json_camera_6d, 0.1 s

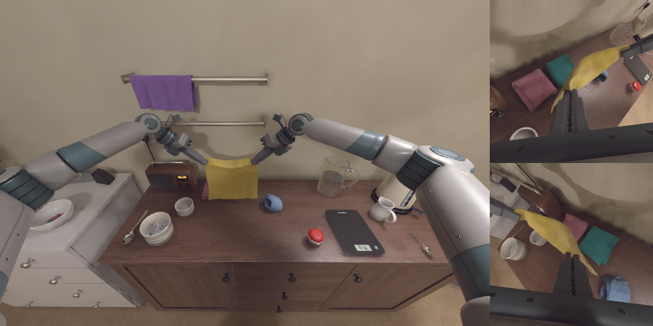R 43 -5 726, -58 50 64, 77 8 64, 3. L -181 -5 725, 58 50 64, 77 -8 -64, 3. Base. Head 0 35. Camera 803, 0 -82 -58
{"right": {"position": [0.043, -0.005, 0.726], "rotation": [-0.270, -0.863, 0.426, 0.766, 0.075, 0.639], "gripper": 0.003}, "left": {"position": [-0.181, -0.005, 0.725], "rotation": [0.265, -0.865, 0.426, 0.768, -0.078, -0.636], "gripper": 0.003}, "base": [0.000, 0.000, 0.000], "head": [0.000, 0.610]}

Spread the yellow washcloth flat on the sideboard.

{"right": {"position": [0.043, 0.020, 0.740], "rotation": [-0.272, -0.856, 0.440, 0.766, 0.084, 0.637], "gripper": 0.004}, "left": {"position": [-0.182, 0.020, 0.740], "rotation": [0.265, -0.857, 0.442, 0.768, -0.090, -0.634], "gripper": 0.004}, "base": [0.000, 0.000, 0.000], "head": [-0.002, 0.610]}
